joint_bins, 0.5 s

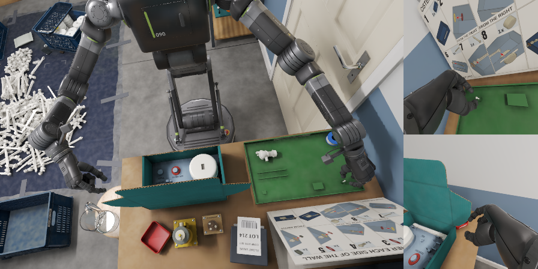R joints 34 42 -10 90 71 -63 16, 569 -282 1060, 15 59 -79, 98 3 20, 5, tips 15 38 124, 21 80 126, 5 36 72, -9 33 67, -20 34 62. L joints 58 40 -40 34 40 -46 22, 634 560 897, 5 3 -100, -86 -50 -6, 8, tips 15 -30 124, 16 -63 125, 6 -43 75, -10 -40 67, -22 -39 59. Torso joints 374. Base. Camera 790 110 1776, -43 -6 -90, 10 99 -11

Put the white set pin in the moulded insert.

128 128 128 128 128 128 128 13 128 128 128 128 128 128 128 128 128 128 128 128 128 128 128 127 125 128 123 128 132 127 22 128 128 128 128 128 128 128 128 128 128 128 128 128 128 128 128 128 128 128
